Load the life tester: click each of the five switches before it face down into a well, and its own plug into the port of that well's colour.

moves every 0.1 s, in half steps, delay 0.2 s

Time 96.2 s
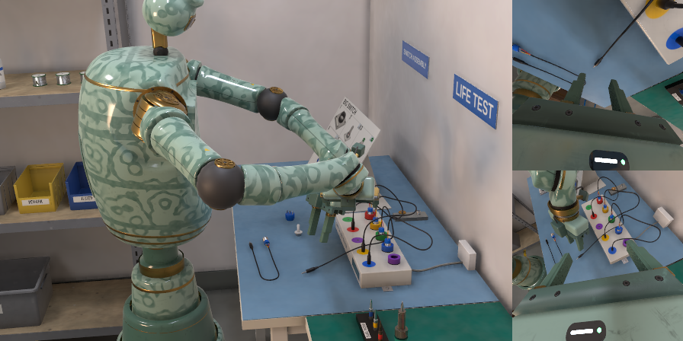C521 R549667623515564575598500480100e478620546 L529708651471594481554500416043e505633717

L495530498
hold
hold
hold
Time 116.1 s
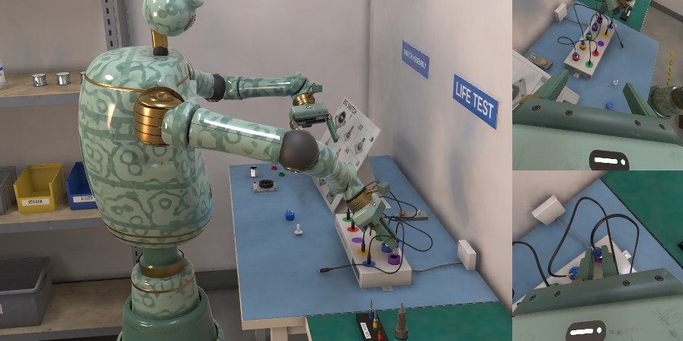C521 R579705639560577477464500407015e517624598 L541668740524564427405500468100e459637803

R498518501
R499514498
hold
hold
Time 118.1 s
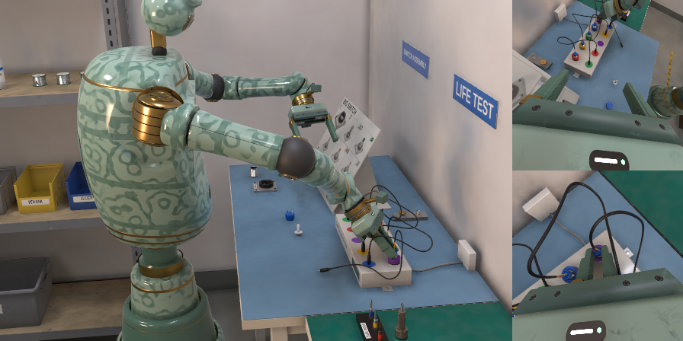C521 R579711640560577476463500407015e516628600 L540668740525564427405500468100e459637803

R499526498504500511500
L504500499
hold
hold
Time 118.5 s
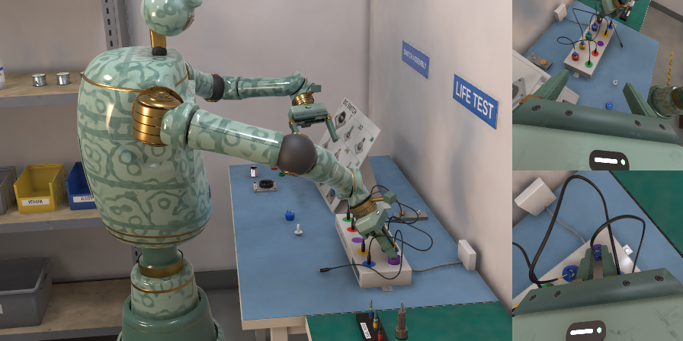C521 R579712640552583480463500407015e516626600 L540668740525564427405500468100e459637803

hold
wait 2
R500512496501500504500
R500498496501500502500
R501496497
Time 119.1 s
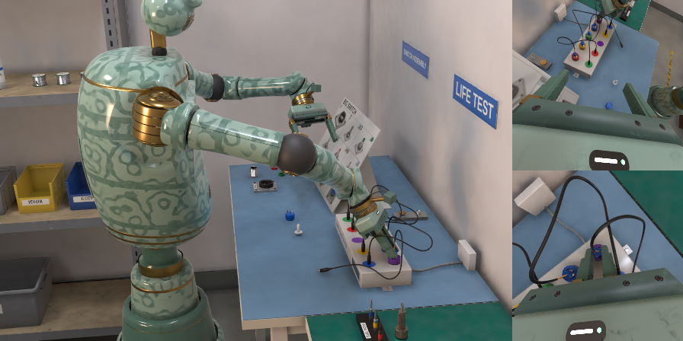C521 R579712640552583480463500407015e516626600 L540668740525564427405500468100e459637803

hold
hold
hold
R501496497499500498515
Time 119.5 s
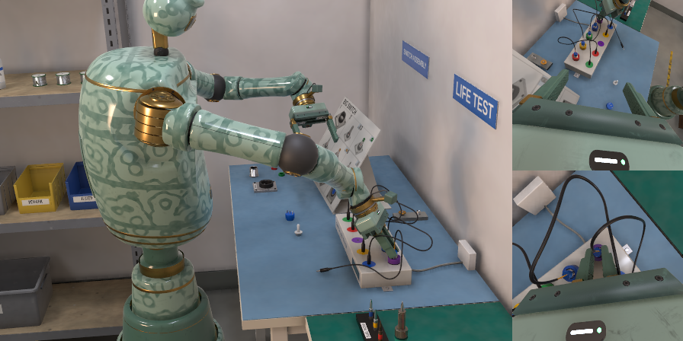C521 R579712639551584480464500407015e516626600 L541668740525564427405500468100e459637803

hold
hold
R500498500
R498494501
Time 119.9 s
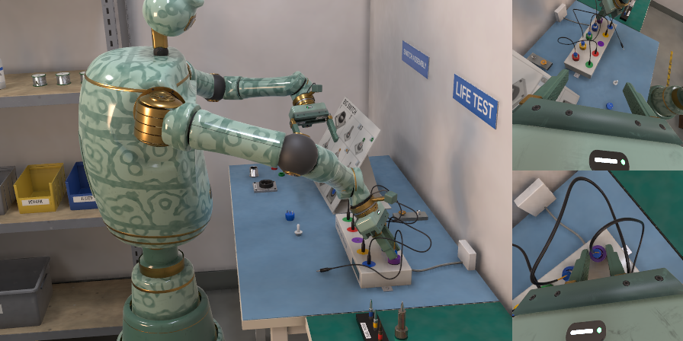C521 R579711639551583480464500407030e516626599 L541668740524564427405500468100e459637803

R487478505
R472456511501500502500
R457432517501500504500
R446418521503500507514e503438475
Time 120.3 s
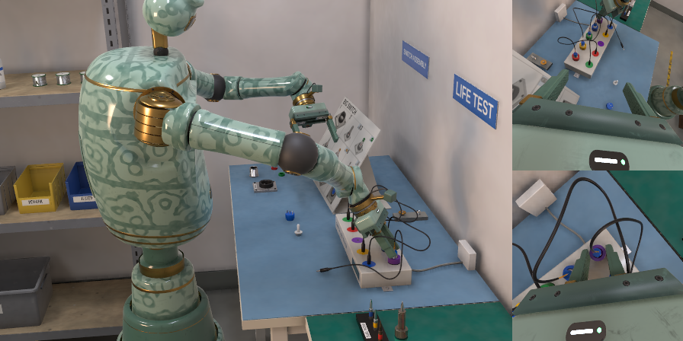C521 R578709639551583480464500407030e516625598 L541668740524564427405500468100e459637803

R436418523509500522500
R431434520514502535500
R427464516518504547500
R423496512522504556500
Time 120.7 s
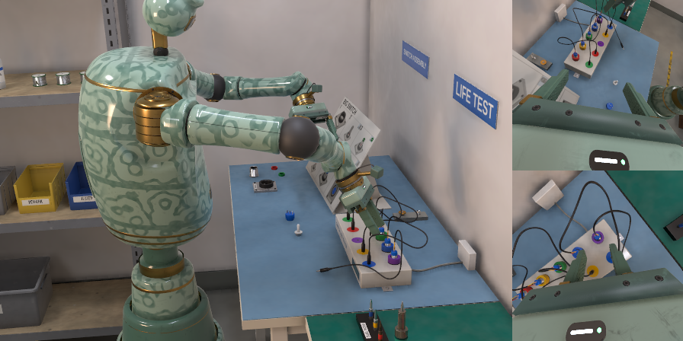C521 R566692644542589484464500407044e516611591 L541668740524564427405500468100e459637803

R424518510524504557500
R426530509524506557500
R428538508524506557500
R431548510525504553500
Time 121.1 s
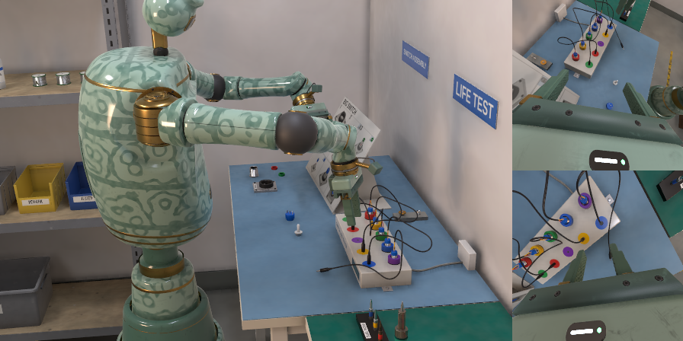C521 R550691646506600498461500408044e515612587 L541668740524564427405500468100e459637803

R443564507521504543500
R455576505516504535500
R471570503511502522500
R487552501505502509500
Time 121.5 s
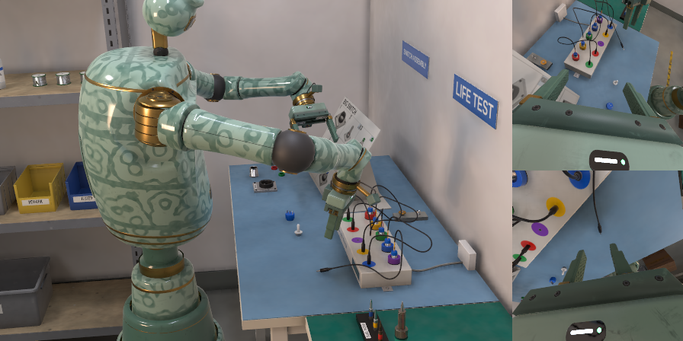C521 R537703648471595514457500410044e513625587 L541668740525564427405500468100e459637803

R496528500
R500510500500500500500
hold
hold
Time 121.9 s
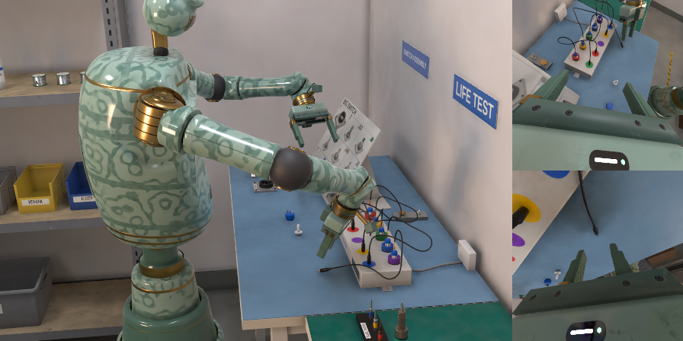C521 R534713648464592518456500410044e512630588 L541668740524564427405500468100e459637803

R497514499501502504482
R497530497505504509500
R497544497505504509500
R499550498502502506500
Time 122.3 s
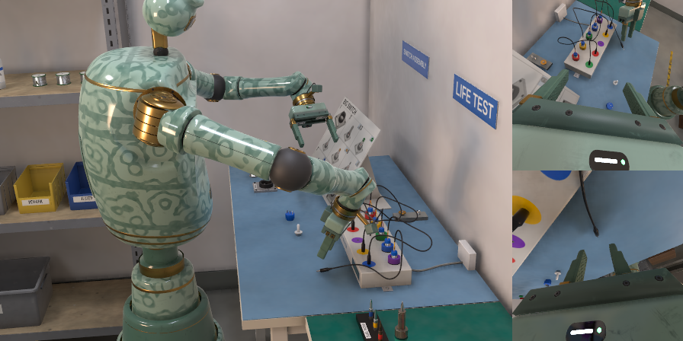C521 R534715648463591519456500410026e512633590 L541668740525564427405500468100e459637803

R498542501
R500528500
R499512498
hold
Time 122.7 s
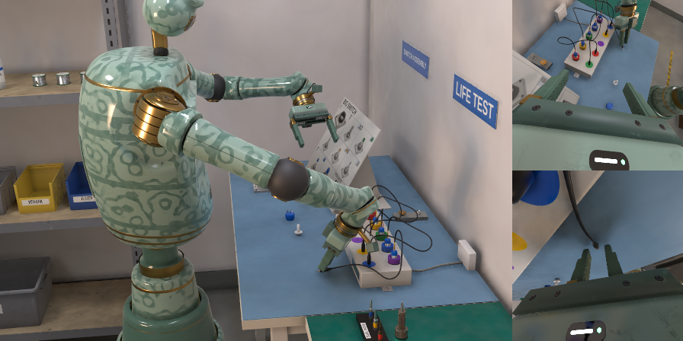C521 R534724648459589521454500411026e511639594 L541668740524564427405500468100e459637803

hold
R500498500500500500474
hold
hold
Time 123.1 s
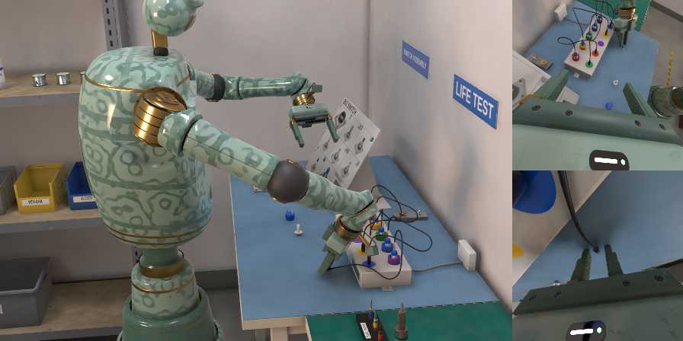C521 R534725648459589521454500411026e510639594 L541668740524564427405500468100e459637803

hold
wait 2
R501476502499498496500
R499448503497496493500
R500424506492492484500
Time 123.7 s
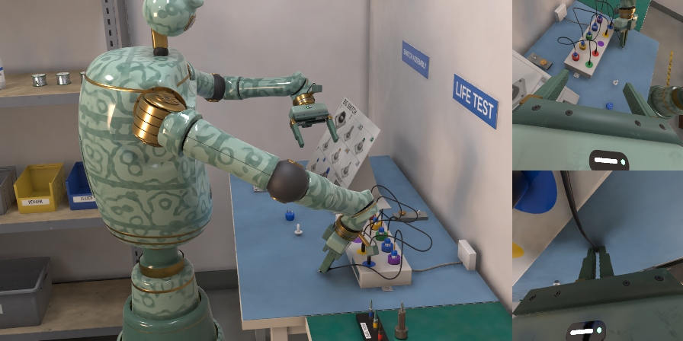C521 R534725648459589520455500411008e511638593 L541668740524564427405500468100e459637803

R502412512487486473500
R509408518484482463500e517416489
R512416521483480457500
R516428526485478455500
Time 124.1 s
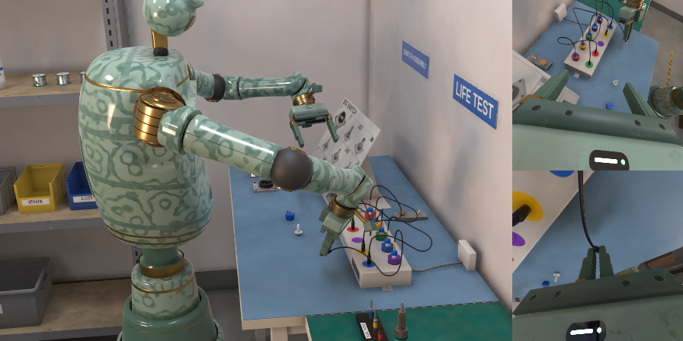C521 R535708650474596512462501408008e514623588 L541668740524564427405500468100e459637803

R522438530484476453500
R527450532487476449500
R532462537488476447500
R535482540492476447500
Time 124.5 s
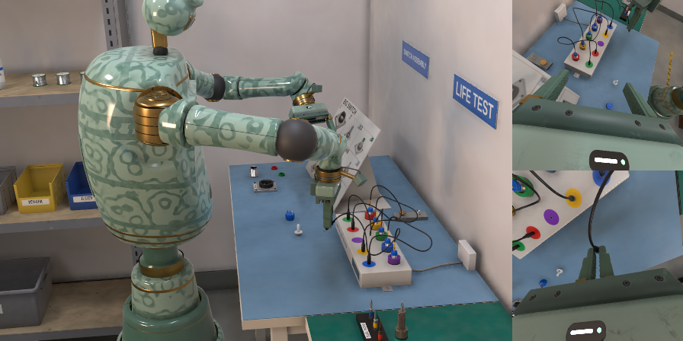C521 R539693656507600499478500402008e517611592 L541668740524564427405500468100e459637802

R541500544494476446500
R547526548497476448500
R550548547499478453500
R549566537501484463500
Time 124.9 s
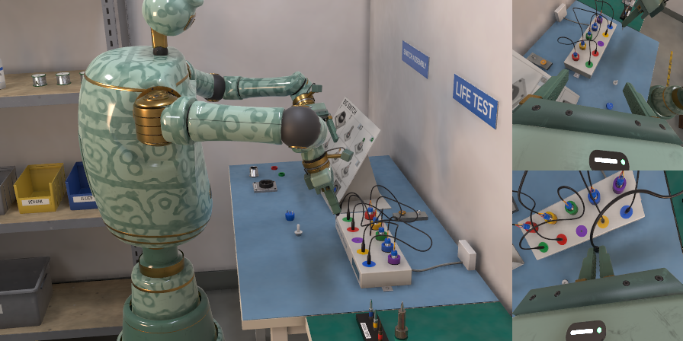C521 R547691665545589498496500400008e519613601 L541668740524564427405500468100e459637803

R545572523501490476500
R532562511500496489500e492546524
R520546503500498496500e496528517
R510524498
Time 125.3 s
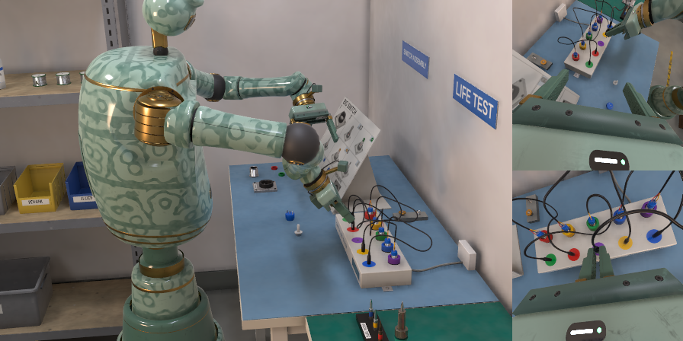C521 R557702672563577504505500400008e518624607 L541668740524564427405500468100e459637803

hold
R499502498
hold
hold
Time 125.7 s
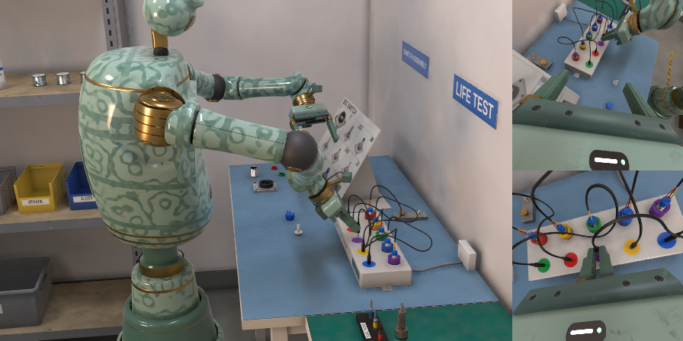C521 R559708672565576504507500400008e517627609 L541668740524564427405500468100e459637803

hold
hold
R499498498
hold
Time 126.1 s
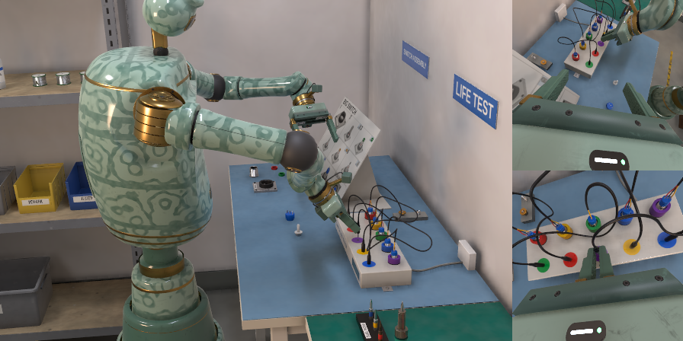C521 R559709672565576504506500400008e517627609 L541668740524564427405500468100e459637803

R500500500
R500508500
R497514499
R497516499
R499512498
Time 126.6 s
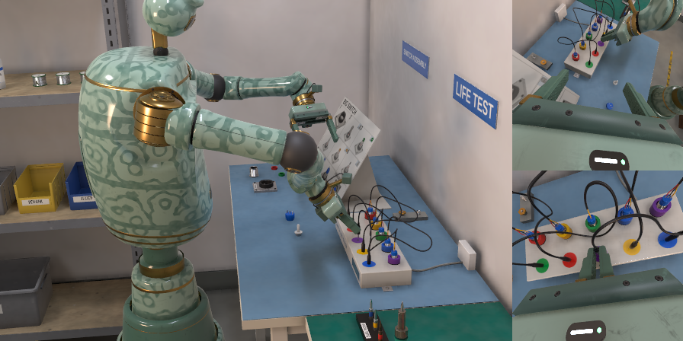C521 R559710672565576504506500400008e517629609 L541668740524564427405500468100e459637803

R499508498
hold
R499504498499500503500
hold
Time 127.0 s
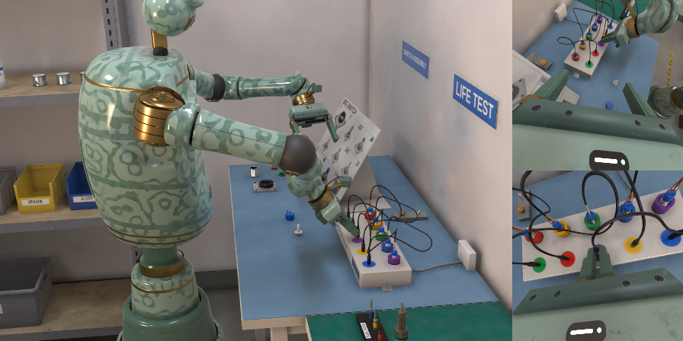C521 R559712672565576505507500400008e517630609 L541668740525564427405500468100e459637803

hold
R499510498
R499518498
R499524498
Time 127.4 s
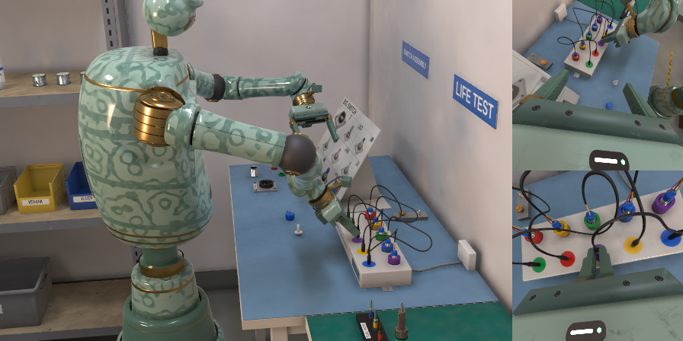C521 R559712672565576504507500400008e517630610 L541668740525564427405500468100e459637803

R499526498
R499528498
R499526498
hold
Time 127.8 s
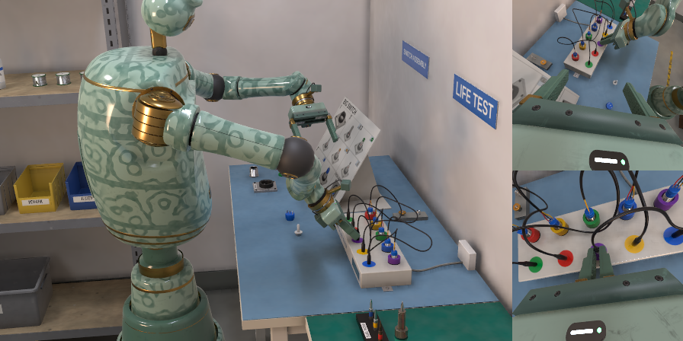C521 R559714672566575504507500400008e516632610 L541668740525564427405500468100e459637803

hold
hold
R499510496
R500500496e504486500
R501496497e503488501
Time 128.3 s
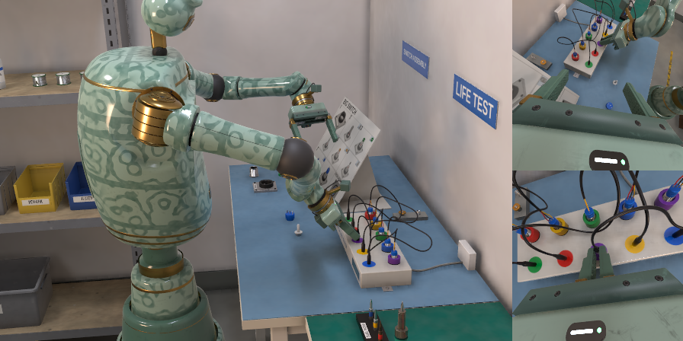C521 R559714672566575504507500400008e516632610 L541668740525564427405500468100e459637803

Re501494502
hold
hold
R499496498499500498516
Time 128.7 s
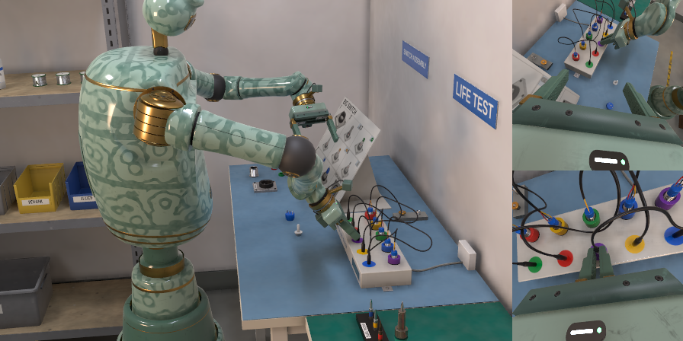C521 R559714672564577505507500400008e516631610 L541668740525564427405500468100e459637803

hold
hold
hold
R497498499
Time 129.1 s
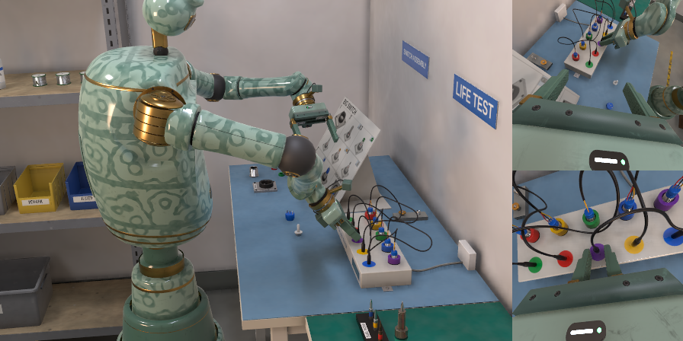C521 R559714672565576504507500400024e516631610 L541668740524564427405500468100e459637803

R487486499
R476472499501500502500
R465460498500502504500
R458452497498500507500
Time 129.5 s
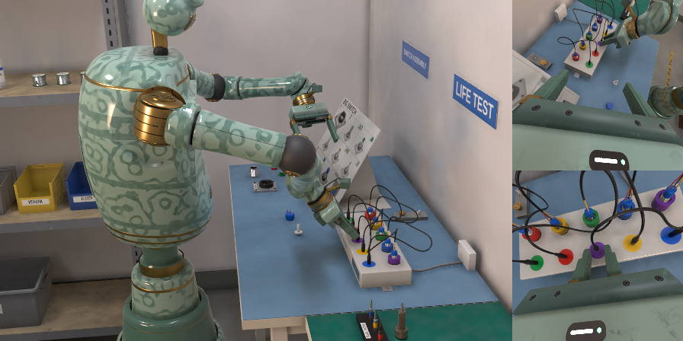C521 R557711672564576504507500400024e517629608 L541668740524564427405500468100e459637803

R449442496498500516500e510452481
R440438495498498522540e510442481
R431442493499496513540e505452481
R427450488501494497540e502468482
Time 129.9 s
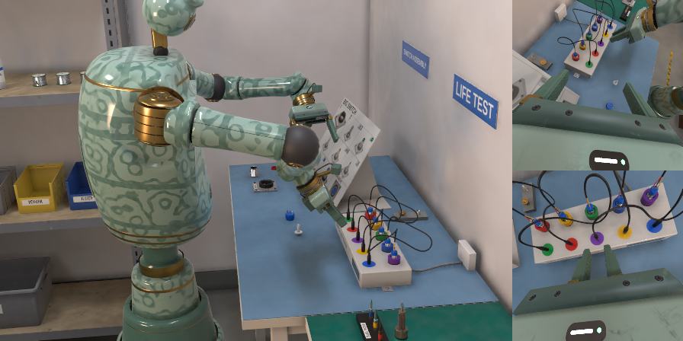C521 R546699671556583504507500400044e518620604 L541668740524564427405500468100e459637803

R428458485502492482536
R432466485501492474500e497516493
R449474490503492475500e491540488
R464484495503494480500e489548489
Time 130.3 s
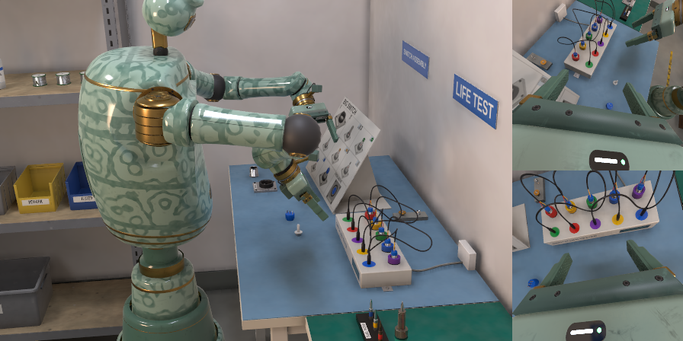C521 R532690668563577508513500401100e518617601 L541668740524564427405500468100e459637803

R481492496e493532494
R493496498500500496500
R500500500
hold
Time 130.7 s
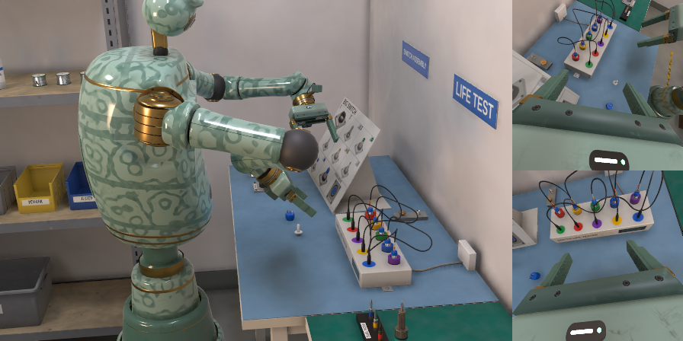C521 R527687667570571511515500401100e517624599 L541668740524564427405500468100e459637803

hold
hold
hold
hold
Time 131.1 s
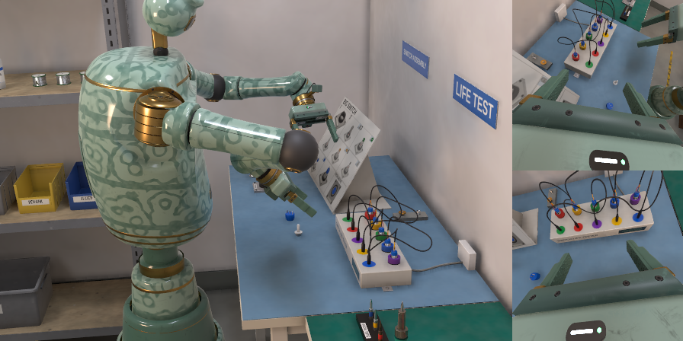C521 R527688668570571511515500401100e517624599 L541668740524564427405500468100e459637803

hold
hold
hold
hold
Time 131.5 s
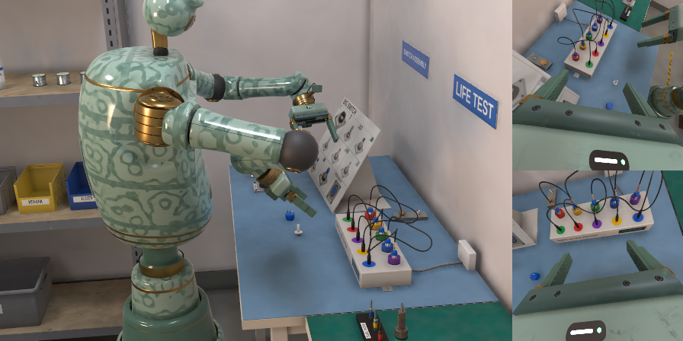C521 R527688668570571511515500401100e517624599 L541668740524564427405500468100e459637803

hold
hold
hold
hold
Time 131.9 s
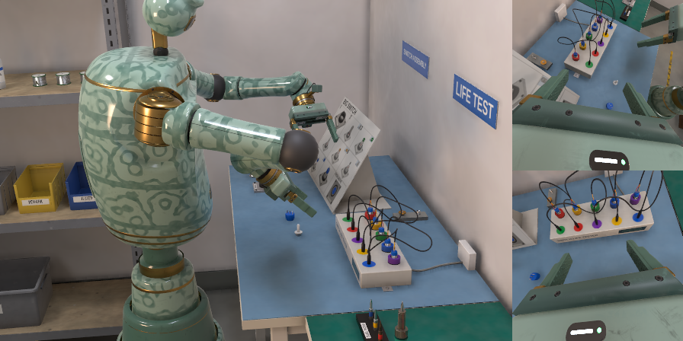C521 R527688668570571511515500401100e517624599 L541668740524564427405500468100e459637803

done
